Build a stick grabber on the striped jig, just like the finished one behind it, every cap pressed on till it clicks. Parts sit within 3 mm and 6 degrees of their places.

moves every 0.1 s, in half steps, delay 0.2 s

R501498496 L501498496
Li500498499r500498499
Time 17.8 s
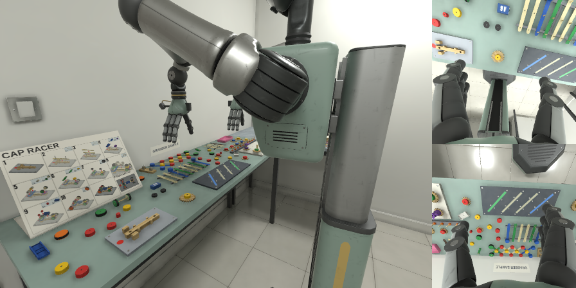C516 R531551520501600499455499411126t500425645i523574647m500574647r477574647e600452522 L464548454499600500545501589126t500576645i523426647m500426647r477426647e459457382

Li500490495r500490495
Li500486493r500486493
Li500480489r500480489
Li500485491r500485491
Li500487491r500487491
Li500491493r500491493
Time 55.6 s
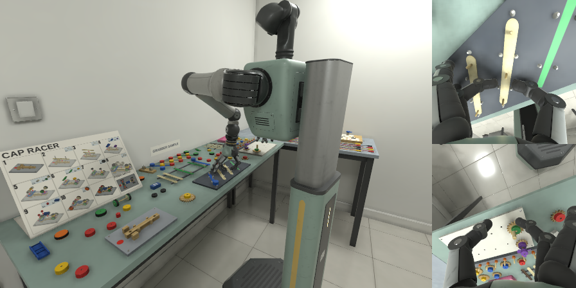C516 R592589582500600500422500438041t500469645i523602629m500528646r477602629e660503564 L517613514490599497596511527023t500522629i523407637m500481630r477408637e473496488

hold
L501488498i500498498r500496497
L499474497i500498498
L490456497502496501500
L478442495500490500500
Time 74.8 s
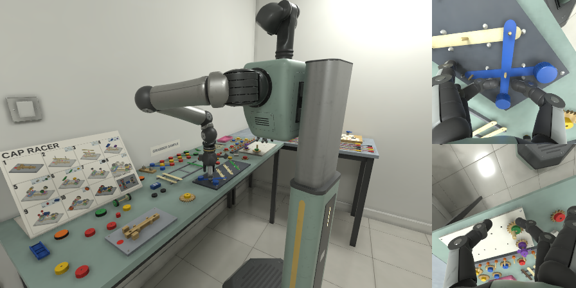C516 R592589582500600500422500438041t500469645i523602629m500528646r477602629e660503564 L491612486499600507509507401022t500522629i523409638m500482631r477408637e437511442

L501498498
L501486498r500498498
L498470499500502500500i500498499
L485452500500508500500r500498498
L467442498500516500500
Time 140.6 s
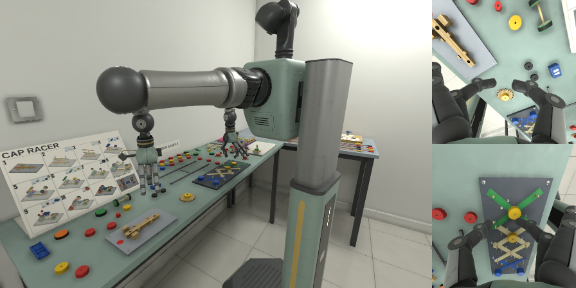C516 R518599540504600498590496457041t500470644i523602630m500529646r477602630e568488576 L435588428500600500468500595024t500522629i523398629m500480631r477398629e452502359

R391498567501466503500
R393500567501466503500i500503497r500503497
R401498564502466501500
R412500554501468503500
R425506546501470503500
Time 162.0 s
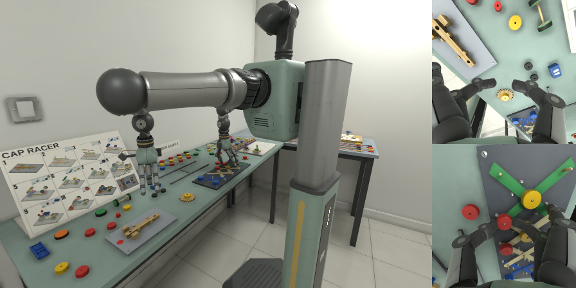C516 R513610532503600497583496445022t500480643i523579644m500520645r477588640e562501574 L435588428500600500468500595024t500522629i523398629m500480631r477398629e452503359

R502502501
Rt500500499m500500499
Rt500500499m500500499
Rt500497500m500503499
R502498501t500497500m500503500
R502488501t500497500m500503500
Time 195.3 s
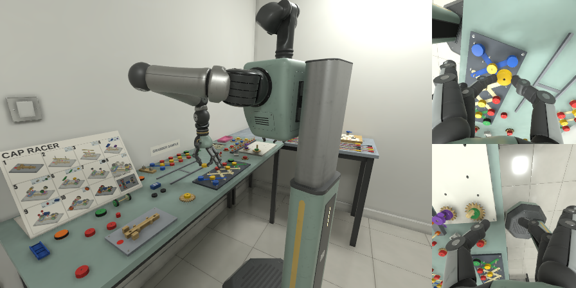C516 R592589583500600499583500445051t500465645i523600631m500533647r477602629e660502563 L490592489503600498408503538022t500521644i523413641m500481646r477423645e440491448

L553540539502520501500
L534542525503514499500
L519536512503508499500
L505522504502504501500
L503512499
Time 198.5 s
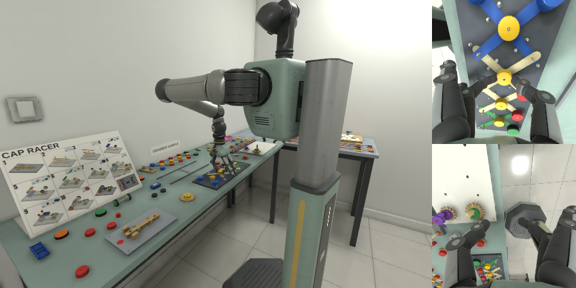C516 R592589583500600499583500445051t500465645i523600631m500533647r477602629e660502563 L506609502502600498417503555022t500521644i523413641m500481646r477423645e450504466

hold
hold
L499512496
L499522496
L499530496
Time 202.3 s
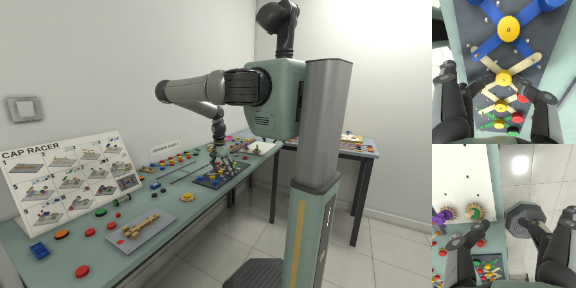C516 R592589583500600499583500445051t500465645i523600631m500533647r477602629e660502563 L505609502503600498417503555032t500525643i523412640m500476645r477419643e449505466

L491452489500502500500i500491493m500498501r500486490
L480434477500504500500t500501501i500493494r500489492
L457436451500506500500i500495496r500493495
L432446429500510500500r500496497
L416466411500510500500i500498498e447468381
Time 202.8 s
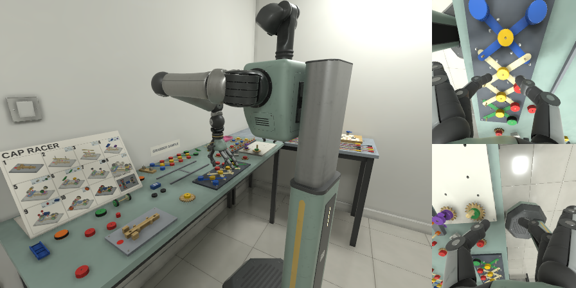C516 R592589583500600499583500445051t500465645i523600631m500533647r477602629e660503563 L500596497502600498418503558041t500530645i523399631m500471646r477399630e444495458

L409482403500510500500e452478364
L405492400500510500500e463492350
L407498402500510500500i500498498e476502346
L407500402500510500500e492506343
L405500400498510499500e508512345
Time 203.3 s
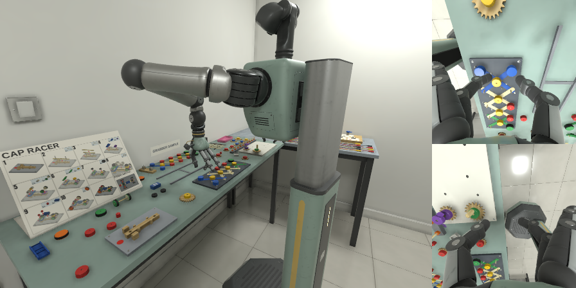C516 R592589583500600499583500445051t500465645i523600631m500533647r477602629e660502563 L475591472503600499424503565041t500530645i523399631m500471646r477398629e433490419

L405500400498512499500e521516345
L405500400499512502500e535524360
L405500401499510502500e543528373
L405500401499510502500e550530386
L405500401499510502500e551530403
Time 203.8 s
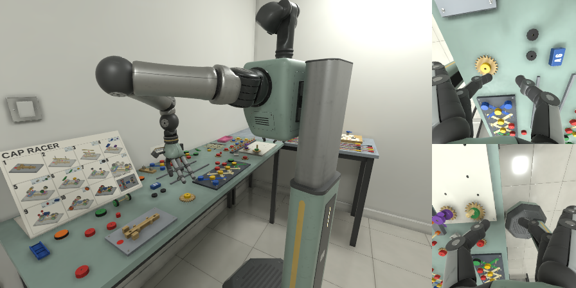C516 R592589583500600499583500445051t500465645i523600631m500533647r477602629e660503563 L449592445503600498431504573041t500530645i523399631m500471646r477398629e441496378

L408500405499510502500
L426500423499510502500
L444500443499508502500
L454498452
L452496452499504502500
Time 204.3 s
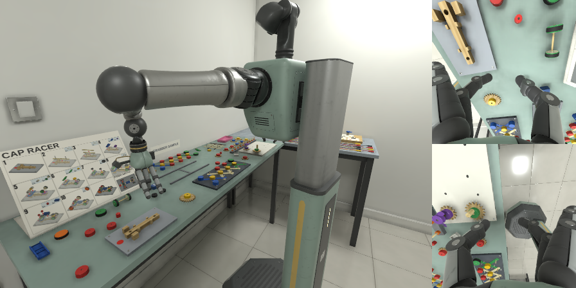C516 R592589583500600500583500445051t500465645i523600631m500533647r477602629e660503563 L426592421503600498438503579041t500530645i523399631m500471646r477398629e452503359

L444498443497506501500
L437498434497508501500e509496490
L430500428499508502500e507496490
L427508425499508502500e504498495
L429516424499510502500e497500501
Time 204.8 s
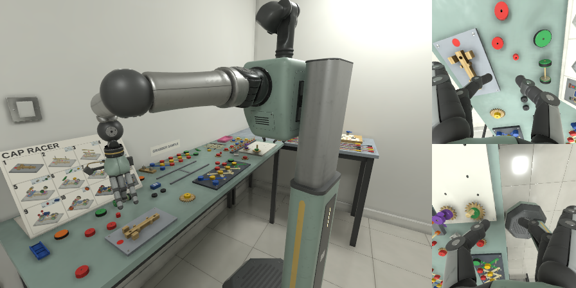C516 R592589583500600499583500445051t500465645i523600631m500533647r477602629e660502564 L409592404503600498443503582041t500530645i523399631m500471646r477398629e456504355

L440530436499510502500
L451542449499508502500
L468544467499506502500
L484536483
L494522492
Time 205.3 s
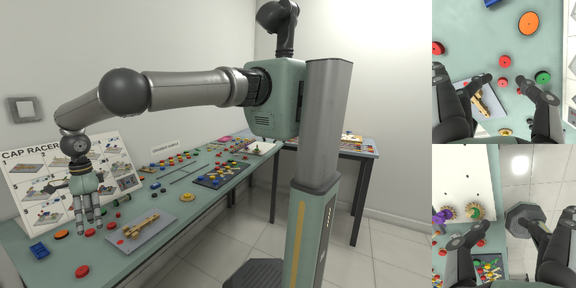C516 R592589583500600500583500445051t500465645i523600631m500533647r477602629e660502564 L396601391502600497449503586041t500530645i523399631m500471646r477398629e453503358

L501510496
hold
hold
L502498501
hold
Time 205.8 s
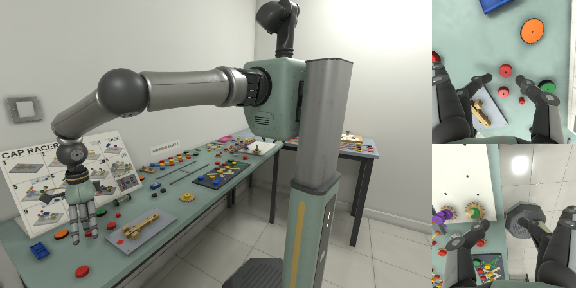C516 R592589583500600500583500445051t500465645i523600631m500533647r477602629e660502564 L395604390502600497450503586041t500530645i523399631m500471646r477398629e453504358

hold
hold
L504498501
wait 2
L502500501
L502510501
L502518501
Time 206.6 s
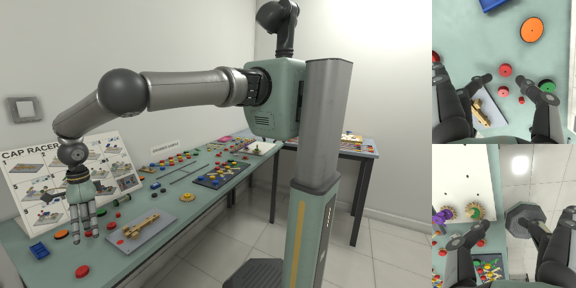C516 R592589583500600500583500445051t500465645i523600631m500533647r477602629e660502564 L395605390502600497450503586041t500530645i523399631m500471646r477398629e453504358

L500528500
L500532500
L503522499
L503510499
L503504499t500501500
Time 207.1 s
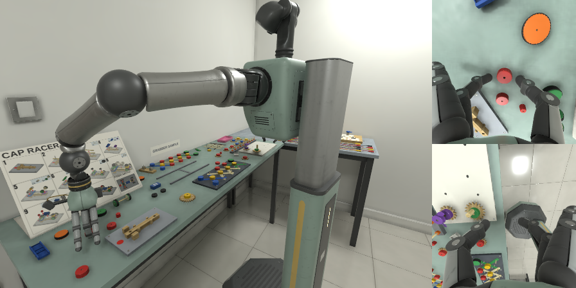C516 R592589583500600500583500445051t500465645i523600631m500533647r477602629e660502564 L395611390502600497450503586041t500530645i523399631m500471646r477398629e451504361

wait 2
L501502496t500499500i500498498m500502500
L501500496t500495500m500505500
L501498496t500492500m500508500
Lt500496500m500505500
Lt500496500m500505500
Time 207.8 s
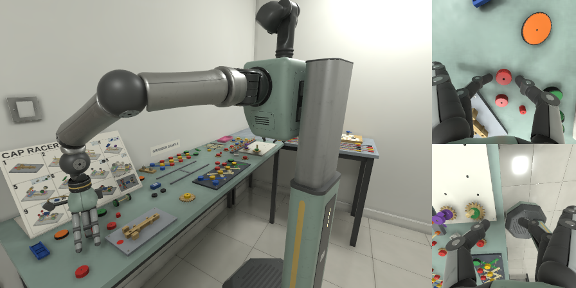C516 R592589583500600499583500445051t500465645i523600631m500533647r477602629e660502564 L395612390502600498450503586033t500526644i523400632m500475647r477398629e451504361

Lt500496500m500505500
Lm500504500
L501498498t500493498i500498498m500512496r500501501
L501488498t500479491i500501500m500533483r500504504
L504472501t500467483i500504503m500547468r500506505
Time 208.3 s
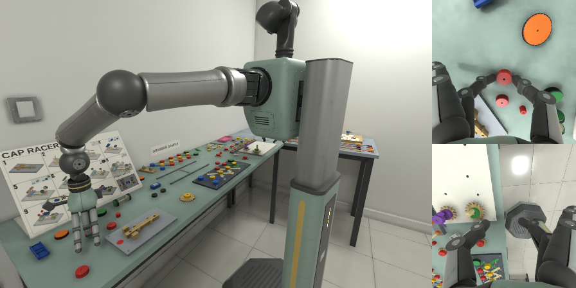C516 R592589583500600500583500445051t500465645i523600631m500533647r477602629e660502564 L395611390502600497450503586026t500523645i523400632m500479647r477398629e451504361

L512448510t500468483i500505504m500545470r500506505
L522430524500496500500t500468483i500504503m500545470r500508506
L543428549500492500500i500503502m500545471r500505504
L564440572500490500500i500502501m500546470r500503502
L579458589500490500500t500468483i500501500m500547469r500501501
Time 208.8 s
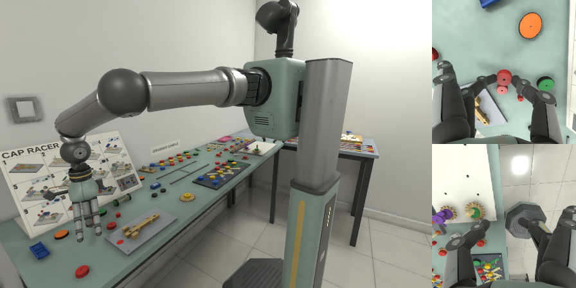C516 R592589583500600500583500445051t500465645i523600631m500533647r477602629e660502564 L398599394501600498448503585022t500521644i523409639m500481646r477409638e455503356

L592474602499488497500
L593490604499488497500i500497498r500502501
L593498606501488498500
L595500607503488499500
L595500605503490499500r500503502
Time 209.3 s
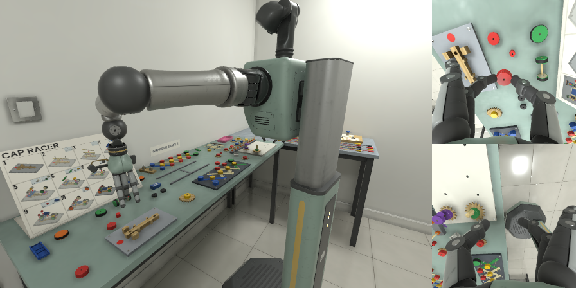C516 R592589583500600500583500445051t500465645i523600631m500533647r477602629e660502564 L421591420501600497439503579022t500521644i523415643m500481646r477412641e451502361

L595500605501490498500
Re499502502 L595498607501488498500e445484602
L595498607501488498500r500501500e450466623
L593498606501488498500e456464635
L592498602501488498500e468478639
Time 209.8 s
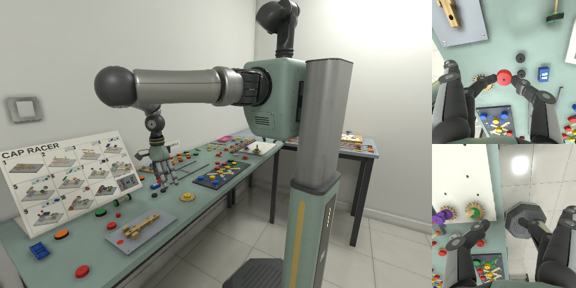C516 R592589583500600500583500445051t500465645i523600631m500533647r477602629e660503563 L446592449502600497431503572022t500521644i523414642m500481646r477415642e437497385

L594498602501488498500r500503501e480476647
L592500602501488498500e497472658
L590498601500488500500r500504502e509482654
L587500598502488501500r500504502e523498643
L581508590503488499500e532508627
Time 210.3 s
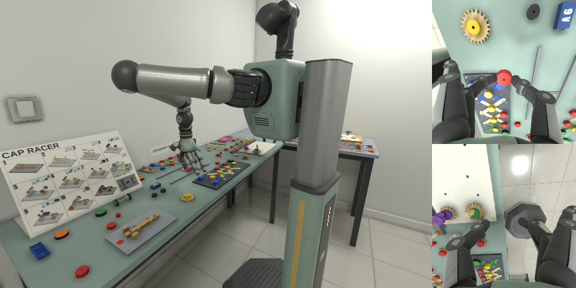C516 R592589583500600500583500445051t500465645i523600631m500533647r477602629e660502563 L471591477502600497424504564022t500521644i523414642m500481646r477418643e434491427

L564522572501490498500
L549536557503490499500
L533544535502492501500
L519540519
L506526506
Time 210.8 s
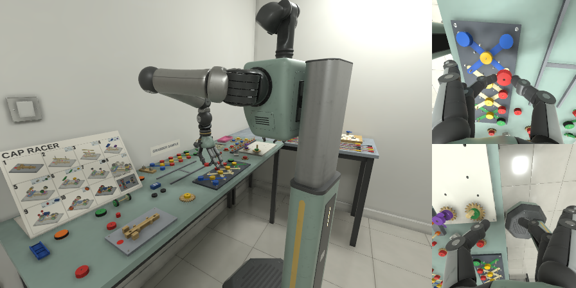C516 R592589583500600499583500445051t500465645i523600631m500533647r477602629e660502563 L490598499503600498417504556022t500521644i523414642m500481646r477421645e442497453

L502512501
hold
hold
hold
hold
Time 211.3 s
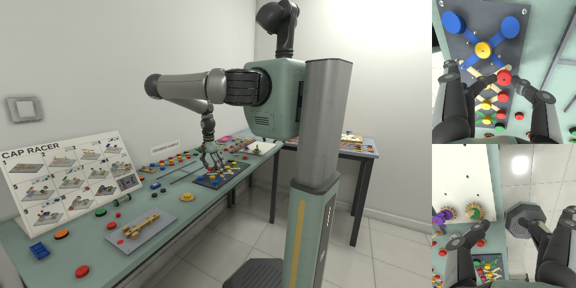C516 R592589583500600499583500445051t500465645i523600631m500533647r477602629e660502563 L492603501502600498417503556022t500521644i523414642m500481646r477422645e443499455

L499498496
L498498493
hold
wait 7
L496504499
L494510498
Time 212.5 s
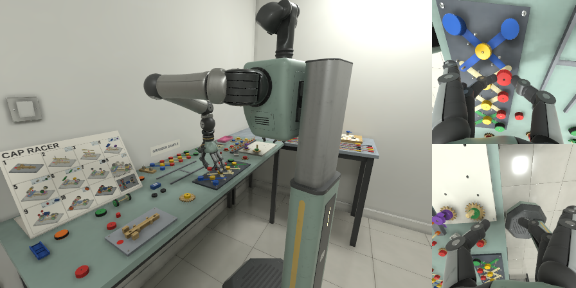C516 R592589583500600499583500445051t500465645i523600631m500533647r477602629e660502563 L491603500502600498417503556022t500521644i523413642m500481646r477422645e442499455

L496512499
L499512497
L501512496
L501512496
L501512498
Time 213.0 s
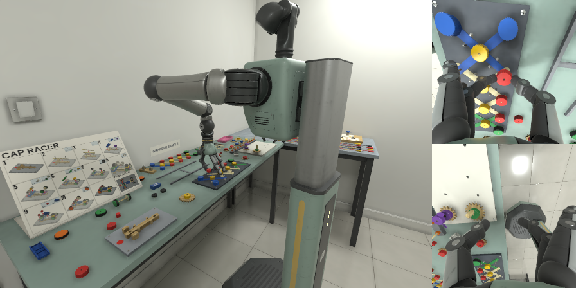C516 R592589583500600499583500445051t500465645i523600631m500533647r477602629e660502563 L491606500503600498417503556022t500521644i523413642m500481646r477422645e442502455

L501512498
L499510497
L499508497
hold
hold
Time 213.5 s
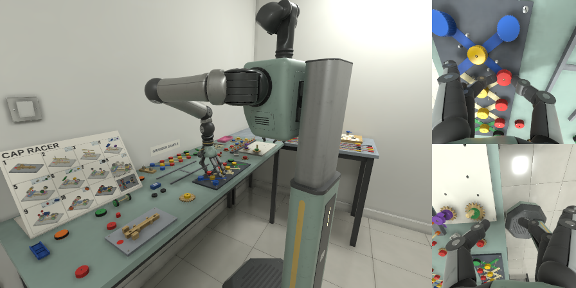C516 R592589583500600499583500445051t500465645i523600631m500533647r477602629e660502563 L491609500503600498417503556022t500521643i523413641m500481645r477422645e442503455

Lt500468483m500548468r500501500
hold
L501506498
L501514496
L501522496
L499528496
L499534496t500467482i500498499m500550466
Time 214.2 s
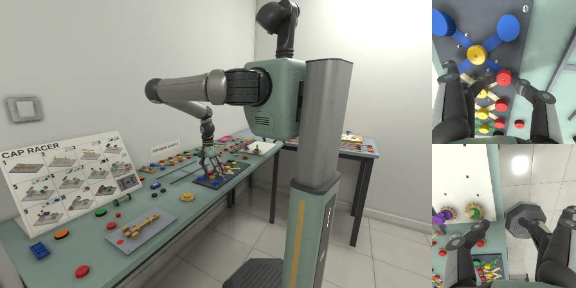C516 R592589583500600500583500445051t500465645i523600631m500533647r477602629e660502563 L491609501502600498417503556022t500520643i523413641m500481645r477423645e442504455

L499534496t500465481m500551465
Lt500465480m500551465
L499528496
L499524496
L499516496500498500500
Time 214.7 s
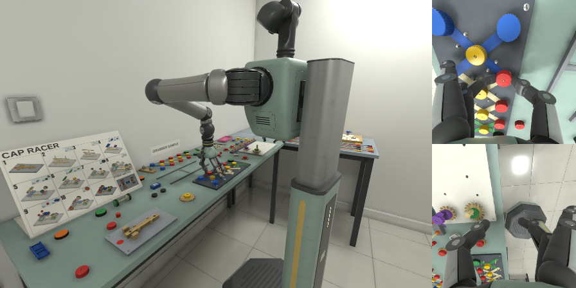C516 R592589583500600500583500445051t500465645i523600631m500533647r477602629e660502564 L491610501503600499417503556022t500520643i523412640m500480644r477422645e442505455

L499508496
L499502496
L499496496
L499494496m500552463
L501494496e503492505
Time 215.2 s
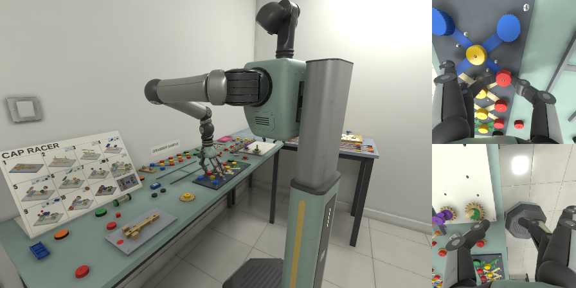C516 R592589583500600499583500445051t500465645i523600631m500533647r477602629e660502563 L491609501503600498417504555022t500520643i523411640m500480645r477422645e442504455

Le504490508
hold
L499498497
hold
hold
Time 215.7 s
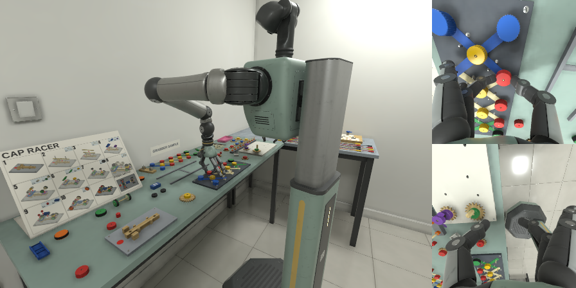C516 R592589583500600499583500445051t500465645i523600631m500533647r477602629e660502563 L491609500503600498417503555022t500520643i523411640m500480645r477422645e442503455

L501502498t500473487m500543475
L501504498t500490497m500517495
Lt500501500m500501500
L499502497m500500499
Lt500500499m500500499
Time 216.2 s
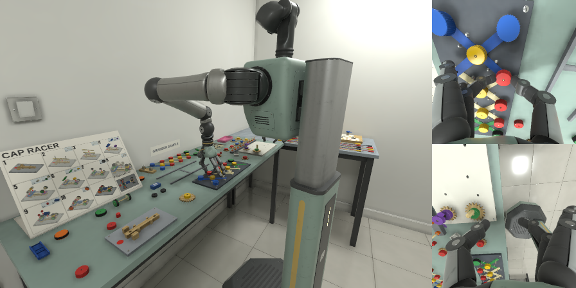C516 R592589583500600499583500445051t500465645i523600631m500533647r477602629e660502563 L490609501503600498417503555024t500521643i523411640m500479646r477422645e442503455

Lt500500499m500500499
Lt500502500m500499500
L501498496t500506501i500495497m500495501r500492496
L501486496t500508501i500493495m500494501r500486492
L499472496t500506501m500495501r500486492
L492450485t500504501i500491492r500487492
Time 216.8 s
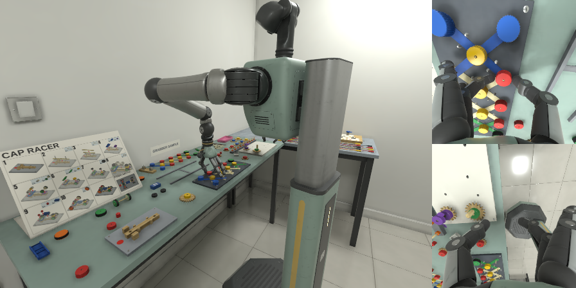C516 R592589583500600499583500445051t500465645i523600631m500533647r477602629e660502563 L490608500503600498417503555035t500526643i523408638m500474646r477416642e442503455

L483432467t500502501r500490493
L468434434i500493494r500491494
L452450404i500493494r500493495
L441470386i500493494
L436486376i500497497e477488351
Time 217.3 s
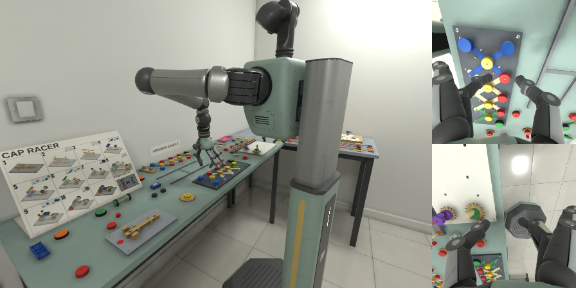C516 R592589583500600499583500445051t500465645i523600631m500533647r477602629e660502563 L482593484503600499417503555041t500530645i523399631m500471646r477398630e436493438

L433494371i500499499
L435498373r500498498
L435500373
L435500371
L435500373
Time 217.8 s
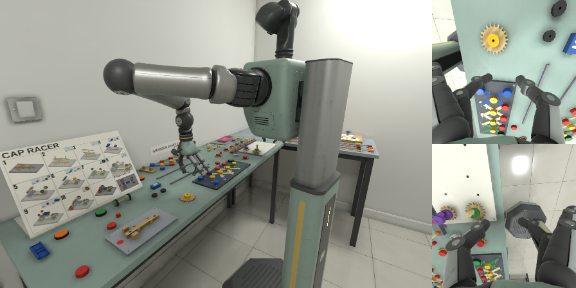C516 R592589583500600499583500445051t500465645i523600631m500533647r477602629e660502563 L465592453503600499417503555041t500530645i523397629m500471646r477399631e436495391

L439500379
L457500416
L478500457
L486500477497502501500
L489500482
